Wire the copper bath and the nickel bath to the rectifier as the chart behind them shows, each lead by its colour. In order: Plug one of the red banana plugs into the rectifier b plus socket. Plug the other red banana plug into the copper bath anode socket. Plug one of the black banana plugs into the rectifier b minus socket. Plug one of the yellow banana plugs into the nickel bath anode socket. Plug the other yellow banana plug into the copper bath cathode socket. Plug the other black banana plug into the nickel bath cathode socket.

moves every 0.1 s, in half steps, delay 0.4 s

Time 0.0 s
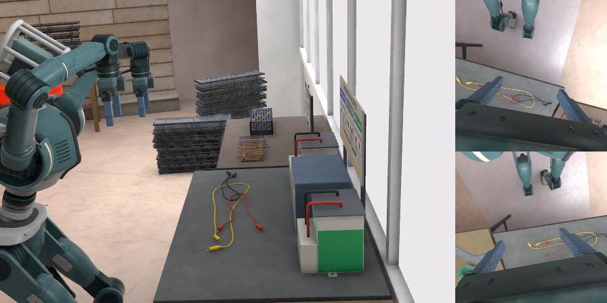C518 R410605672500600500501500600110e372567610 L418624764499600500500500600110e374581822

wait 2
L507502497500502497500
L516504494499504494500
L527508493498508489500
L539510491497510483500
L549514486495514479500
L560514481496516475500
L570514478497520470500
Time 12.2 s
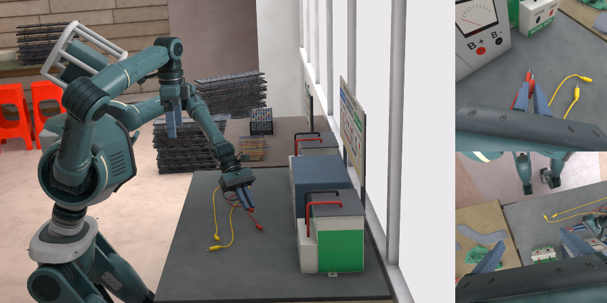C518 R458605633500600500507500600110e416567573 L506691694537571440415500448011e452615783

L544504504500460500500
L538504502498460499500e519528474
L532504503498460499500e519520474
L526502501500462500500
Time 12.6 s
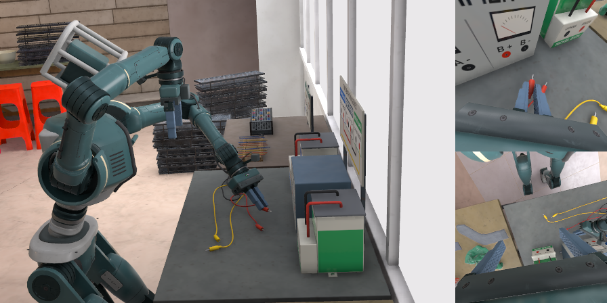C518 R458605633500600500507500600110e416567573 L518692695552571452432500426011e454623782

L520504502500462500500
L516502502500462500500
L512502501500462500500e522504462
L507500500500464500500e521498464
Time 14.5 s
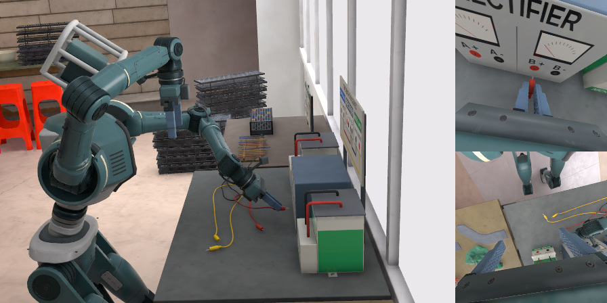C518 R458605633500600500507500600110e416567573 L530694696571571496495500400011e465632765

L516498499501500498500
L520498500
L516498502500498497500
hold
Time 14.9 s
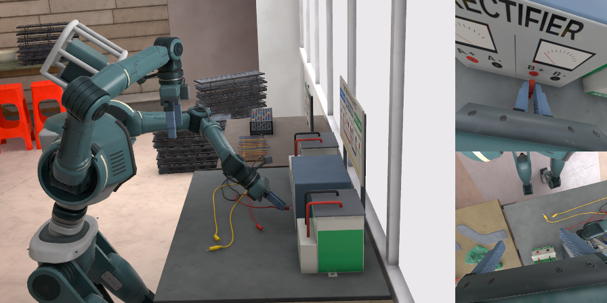C518 R458605633500600500507500600110e416567573 L533693697571570495494500400011e465633764

hold
L521496505501498496500
L535494506500498493500
L534492507e505496489
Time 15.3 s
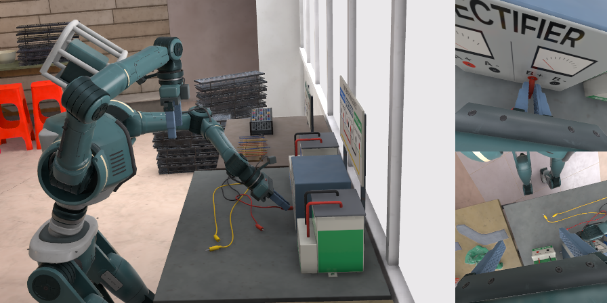C518 R458605633500600500507500600110e416567573 L536694696571570496494500400011e466633763

L536492508e504496491
L536492508500496490500e503500492
L533494509e502500497
L521496505500498493500e501500498
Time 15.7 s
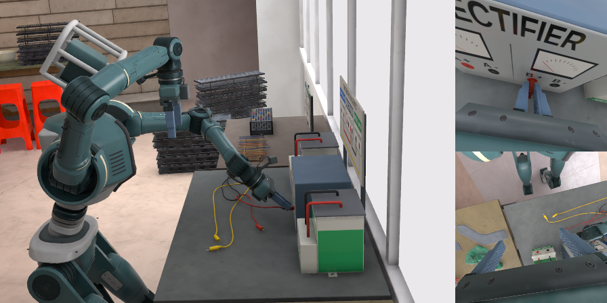C518 R458605633500600500507500600110e416567573 L537694696571570496494500400011e466633762

L509498501502500497500
L502500501501500498500
L498500499
L498500499
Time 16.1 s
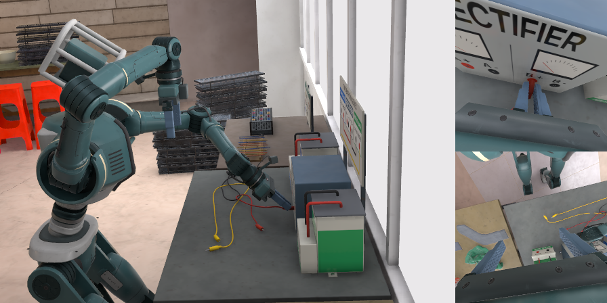C518 R458605633500600500507500600110e416567573 L537694696571571495494499400011e466632762

L498500499500500500500
hold
hold
L498500499500500500515
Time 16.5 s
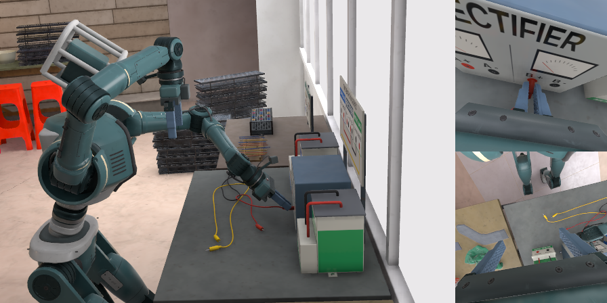C518 R459605633500600500507500600110e416566573 L537693696571571496494500400011e466632762

hold
hold
hold
L499500502
L494494501
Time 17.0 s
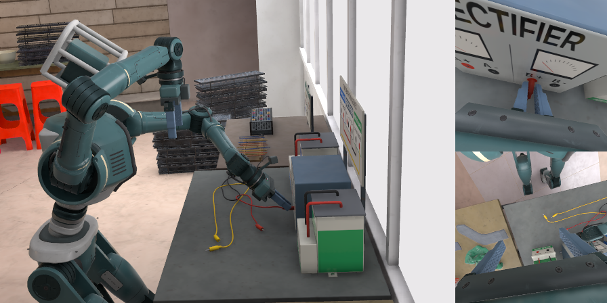C518 R458605633500600500507500600110e416566573 L537693696571570496494500400014e466632762

L487486501500502500500
L480482500500512500500
L472484502500520500500
L463488503500530500500
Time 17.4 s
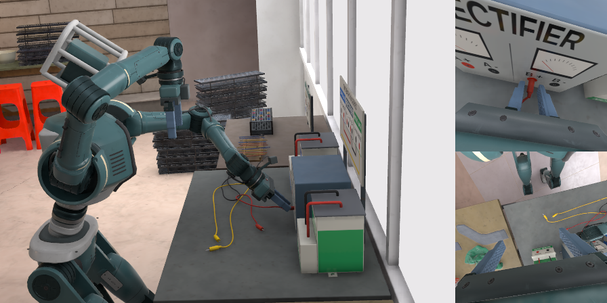C518 R458605633500600500507500600110e416566573 L536693696571571496494500400026e466632762

L454492502500534500500
L448496500500536500500
L444502499500538500500e470486545
L444506499500538500500
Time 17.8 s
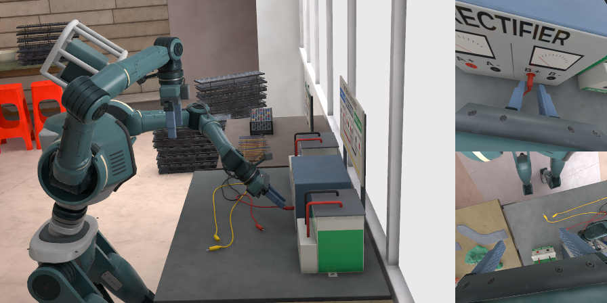C518 R458605633500600500507500600110e416566573 L532690696570571489484500401026e464630767

L447508499500538500500
L452512498502538501500
L460512498502536501500
L467512498502536501500
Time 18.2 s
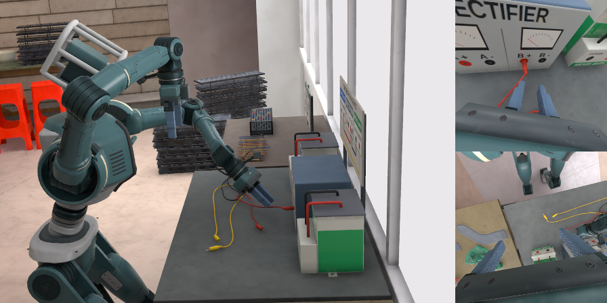C518 R458605633500600500507500600110e416566573 L521690696565570471459500409026e458628777

Re498500499 L475512497499538502500e491470509
L482512497499538502500
L486508495500538500500
L491506496502534501500e509460487
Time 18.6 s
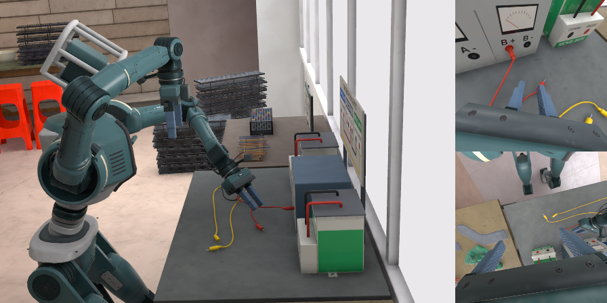C518 R458605633500600500507500600110e416566573 L511692695555571455436500423026e453626783

L495504497500528500500e509470487
L497504498500520500500
L501502498500512500500
Le498510503
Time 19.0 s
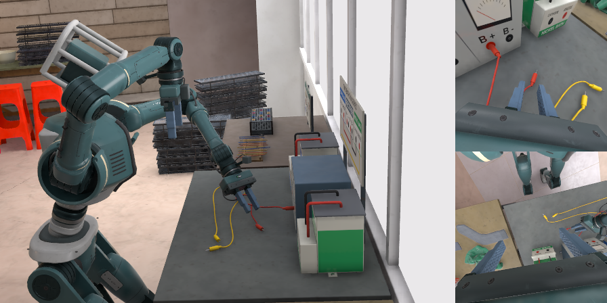C518 R458605633500600500507500600110e416566573 L508694695542571443420500440026e452619784

hold
hold
hold
hold
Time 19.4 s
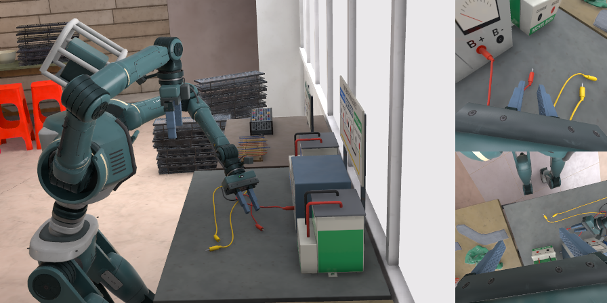C518 R458605633500600500507500600110e416566572 L507694694533571437412500453026e454615782

hold
hold
L499502502
hold
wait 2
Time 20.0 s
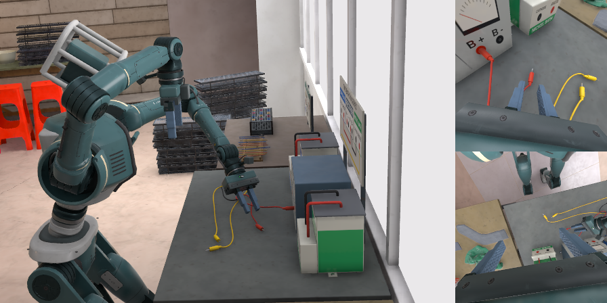C518 R458605633500600500507500600110e416566573 L507694694533571437412500453026e454616782

L505508486e510510490
L511518474e518526481
L517528466e524538473
L520532465e523542475
L514534470
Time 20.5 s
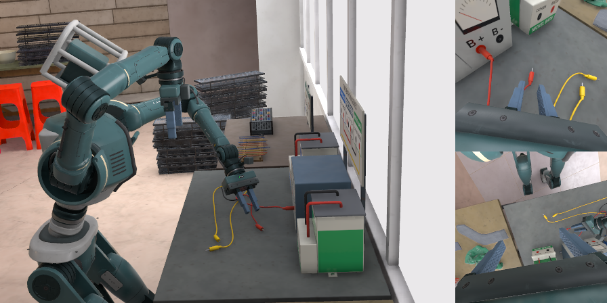C518 R458605633500600500507500600110e416567573 L507694694533571437412500453026e453617782

L508530481
L504526491501500498500
L504516498
L500508500
